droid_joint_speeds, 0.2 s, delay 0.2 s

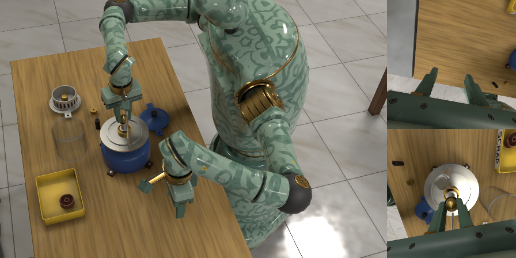R joints 114 3 -85 88 -123 118 126, 487 53 192, 0 0 -100, 98 18 0, 22. L joints 155 82 -113 110 162 -143 87, 427 442 270, 0 -1 -100, 2 -100 1, 55. Torso joints 170. Base. Camera 636 1118 1361, -22 -62 -75, -96 28 5

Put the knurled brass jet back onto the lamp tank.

[-0.04, -0.01, 0.05, 0.00, -0.10, 0.09, 0.59, 0.70, 0.01, 0.00, 0.00, 0.01, 0.01, -0.01, 0.01, 0.50, 0.000, 0.000, 0.000, 0.00]
